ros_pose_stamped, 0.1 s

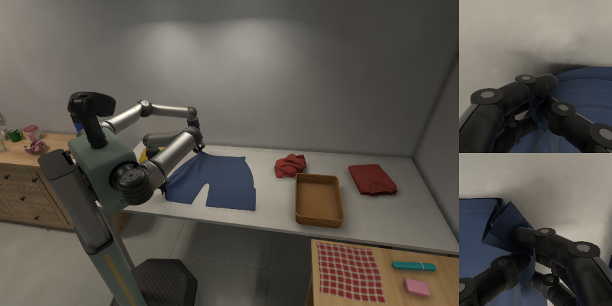R 302 137 76, -2 2 -100, -59 81 3, 1, tips 0 -14 142, 23 -9 141, 0 5 148, -23 -6 143. L 682 290 61, 3 1 -100, 59 -80 1, 2, tips 0 10 144, 23 9 142, 0 -9 148, -23 -1 145. Base. Camera -118 -1032 1108, 51 63 -58, 74 -67 -7
right_pose: {position: {x: 0.3019, y: 0.1370, z: 0.0765}, orientation: {x: 0.311, y: -0.950, z: -0.013, w: 0.005}}
right_gripper: {position: 0.0009}
right_thumb: {thumb_x: 0.0000, thumb_y: -0.0137, thumb_z: 0.1425}
right_index: {index_x: 0.0230, index_y: -0.0093, index_z: 0.1415}
right_middle: {middle_x: 0.0000, middle_y: 0.0049, middle_z: 0.1478}
right_ring: {ring_x: -0.0230, ring_y: -0.0064, ring_z: 0.1430}
left_pose: {position: {x: 0.6815, y: 0.2903, z: 0.0611}, orientation: {x: 0.950, y: 0.313, z: 0.017, w: 0.001}}
left_gripper: {position: 0.0015}
left_thumb: {thumb_x: 0.0000, thumb_y: 0.0104, thumb_z: 0.1438}
left_index: {index_x: 0.0230, index_y: 0.0090, index_z: 0.1416}
left_middle: {middle_x: 0.0000, middle_y: -0.0088, middle_z: 0.1477}
left_ring: {ring_x: -0.0230, ring_y: -0.0014, ring_z: 0.1448}
base: {forward: 0.0000, left: 0.0000, turn_left: 0.000}

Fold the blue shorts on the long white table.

right_pose: {position: {x: 0.3106, y: 0.1237, z: 0.0997}, orientation: {x: 0.311, y: -0.950, z: -0.022, w: 0.009}}
right_gripper: {position: 0.0000}
right_thumb: {thumb_x: 0.0000, thumb_y: 0.0014, thumb_z: 0.1348}
right_index: {index_x: 0.0230, index_y: -0.0112, index_z: 0.1405}
right_middle: {middle_x: 0.0000, middle_y: -0.0121, middle_z: 0.1398}
right_ring: {ring_x: -0.0230, ring_y: -0.0102, ring_z: 0.1410}
left_pose: {position: {x: 0.6843, y: 0.2821, z: 0.0738}, orientation: {x: 0.949, y: 0.313, z: 0.026, w: -0.002}}
left_gripper: {position: 0.0000}
left_thumb: {thumb_x: 0.0000, thumb_y: -0.0095, thumb_z: 0.1334}
left_index: {index_x: 0.0230, index_y: 0.0108, index_z: 0.1403}
left_middle: {middle_x: 0.0000, middle_y: 0.0082, middle_z: 0.1403}
left_ring: {ring_x: -0.0230, ring_y: 0.0070, ring_z: 0.1403}
base: {forward: 0.0001, left: -0.0002, turn_left: 0.000}
